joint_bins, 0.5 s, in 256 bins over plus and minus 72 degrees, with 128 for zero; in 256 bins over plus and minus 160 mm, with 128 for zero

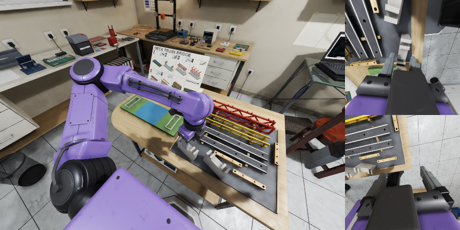R joints 164 55 41 115 93 113 -173, 398 -256 242, 0 0 -100, -1 -100 0, 94. L joints 121 45 73 128 -40 -98 2, 361 111 106, 0 0 -100, -96 28 0, 43. Torso joints 631. Head 32 48. Camera 117 42 546, 57 35 -74, 53 -85 0

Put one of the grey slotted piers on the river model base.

128 128 128 128 128 128 128 255 125 129 126 130 122 132 128 116 128 128 128
